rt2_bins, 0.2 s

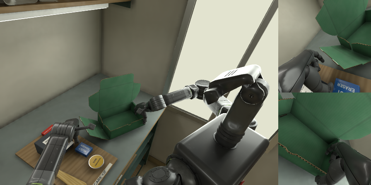R 466 -91 894, -1 -4 -100, 100 -4 0, 47, tips 15 4 124, 14 90 124, 6 43 74, -10 41 66, -22 39 60. L 504 278 928, 8 -18 -98, -93 35 -14, 45, tips 15 -6 122, 15 -88 123, 7 -44 74, -10 -40 66, -21 -39 60. Base. Camera -60 447 1621, 59 -56 -58, -60 -79 14

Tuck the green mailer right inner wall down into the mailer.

0 128 128 128 128 128 128 130 128 128 128 128 128 128 128 128 128 128 127 128 128 128 128 128 127 129 128 128 128 134 128 128 128 128 128 128 128 128 128 128 128 128 128 128 128 128 128 128
